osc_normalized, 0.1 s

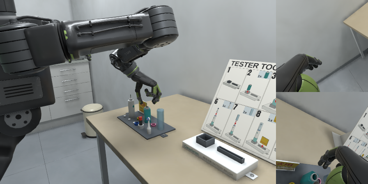R 472 -51 103, -1 0 -100, 90 -44 0, 38, tips 15 20 124, 24 73 125, 6 74 125, -10 40 66, -22 39 60. L 355 470 251, 0 0 -100, -100 0 0, 96, tips 15 12 123, 21 -106 124, 4 -106 125, -13 -107 122, -28 -104 102. Base. Camera 17 -721 379, 50 82 -28, 84 -53 -5

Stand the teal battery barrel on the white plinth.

[-0.006, 0.000, -0.024, 0.000, 0.000, 0.000, 0.20, 0.000, 0.000, 0.000, 0.000, 0.000, 0.000, 0.000, 0.000, 0.000, 0.000, 0.000, 0.000, 0.000, 0.000, 0.000, 0.000, 0.000, 0.000, 0.000, 0.000, 0.000, -1.00, 0.000, 0.000, 0.000, 0.000, 0.000, 0.000, 0.000, 0.000, 0.000, 0.000, 0.000, 0.000, 0.000, 0.000, 0.000, 0.000, 0.000, 0.000]
